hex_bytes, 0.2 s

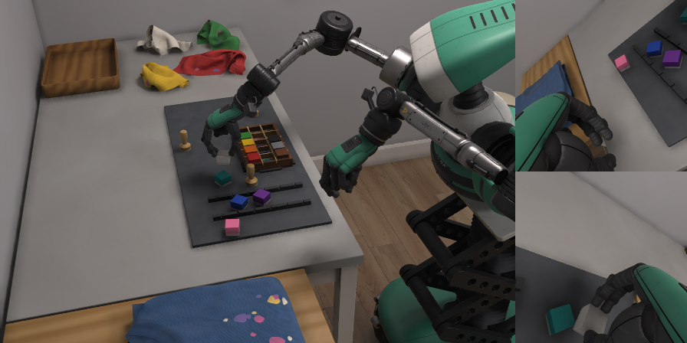R -121 831 1314, -2 100 0, -99 -2 12, 27, tips 15 26 125, 24 68 125, 6 68 125, -9 41 58, -21 41 52. L 149 779 1065, 2 100 0, 97 -2 23, 15, tips 15 -32 125, 24 -62 126, 6 -62 125, -10 -40 66, -21 -39 59. Base. Camera 1721, -2 56 83, 100 4 0

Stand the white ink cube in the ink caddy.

5FE6CD8027FC7F6708DF68008008008008008008008008007F48097F77FC80A7F4800800800800800800D69800800800800800800800800800800800800800800800800800800
